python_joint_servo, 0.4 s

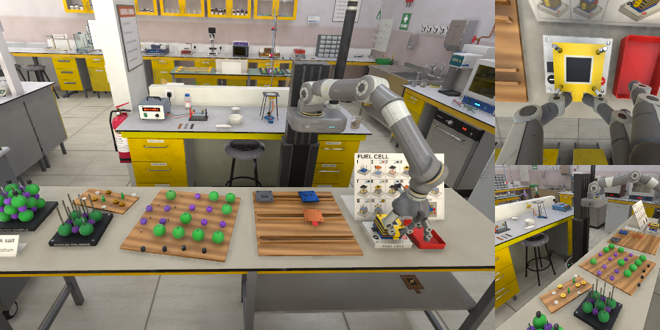R joints -22 68 -13 53 -6 78 -104, 734 212 80, -10 2 -99, -1 100 2, 17, tips 0 -22 176, 30 98 176, 0 18 178, -30 95 176. Torso joints 873. Base. Camera 1484 -381 775, -87 3 -49, 1 100 3
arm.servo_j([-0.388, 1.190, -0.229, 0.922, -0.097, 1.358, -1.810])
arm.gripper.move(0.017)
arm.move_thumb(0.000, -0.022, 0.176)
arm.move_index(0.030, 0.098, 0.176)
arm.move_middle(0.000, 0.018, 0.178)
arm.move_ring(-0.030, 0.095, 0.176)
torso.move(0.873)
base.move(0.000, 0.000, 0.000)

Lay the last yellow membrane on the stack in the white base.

arm.servo_j([-0.389, 1.159, -0.230, 0.938, -0.107, 1.375, -1.815])
arm.gripper.move(0.019)
arm.move_thumb(0.000, -0.024, 0.176)
arm.move_index(0.030, 0.098, 0.175)
arm.move_middle(0.000, 0.020, 0.178)
